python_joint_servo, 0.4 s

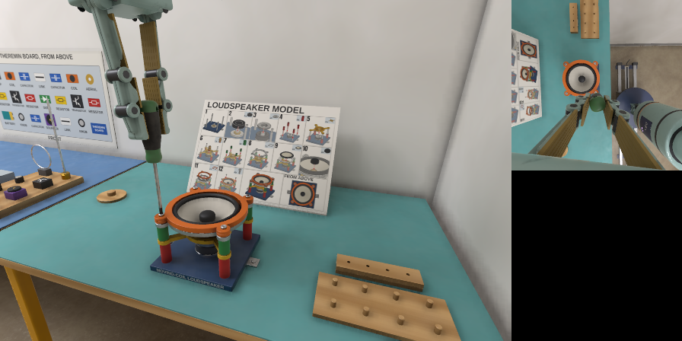R joints 27 7 125 -9 46 79, 471 -266 285, -3 -11 -99, -99 17 1, 33. Torso joints 19. Camera 95 -565 375, 89 27 -36, 30 -95 2
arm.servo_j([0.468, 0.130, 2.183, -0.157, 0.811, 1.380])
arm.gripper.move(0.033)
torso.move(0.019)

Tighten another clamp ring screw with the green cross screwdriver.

arm.servo_j([0.468, 0.147, 2.165, -0.153, 0.842, 1.631])
arm.gripper.move(0.024)
